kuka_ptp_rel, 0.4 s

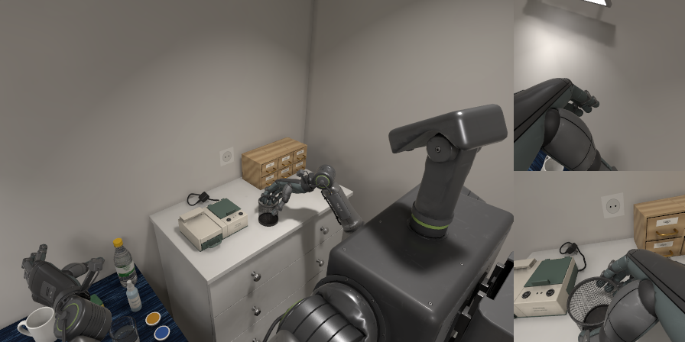R joints 26 16 122 -148 90 -124, 649 -159 75, 17 67 -72, 97 -24 0, 74, tips 19 10 148, 24 102 149, 4 103 149, -15 97 145, -33 99 130. L joints 5 69 119 11 -39 122, 665 511 221, 81 -47 -36, -58 -75 -31, 114, tips 18 13 147, 25 -124 148, 5 -124 149, -15 -125 145, -33 -123 122. Torso joints 758. Camera -83 527 791, 66 -56 -49, -65 -76 -1

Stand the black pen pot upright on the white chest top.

R: PTP_REL {A1 1.21, A2 1.61, A3 0.75, A4 1.36, A5 1.18, A6 1.79}
R: GRIP(78.0)
R: SET_thumb({thumb_x 1.4, thumb_y -3.0, thumb_z 0.0})
R: SET_index({index_x 0.0, index_y 3.5, index_z 0.0})
R: SET_middle({middle_x -0.1, middle_y 3.4, middle_z 0.1})
R: SET_ring({ring_x 0.0, ring_y 1.9, ring_z 0.0})
R: SET_little({little_x 0.0, little_y 2.2, little_z 0.0})
